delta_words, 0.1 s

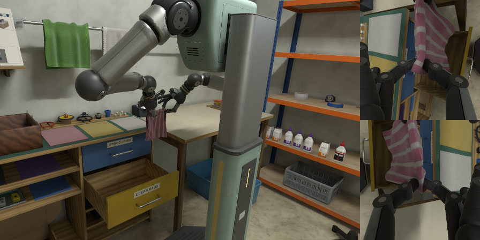R -64 345 1318, -65 76 1, -61 -52 60, 0, tips 0 -10 144, 23 88 140, 0 8 146, -23 78 145. L -140 346 1234, -2 77 64, 61 52 -60, 2, tips 0 11 144, 23 -86 142, 0 -8 145, -23 -77 145. Base. Camera 1286, 2 29 96, 100 -6 0

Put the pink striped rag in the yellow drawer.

R right 0 tipaway 0 close 1t500506497i500500499m500491496r500499500 L right 0 tipaway 0 close 1t500488494i500499500m500520490r500500500 B517547485
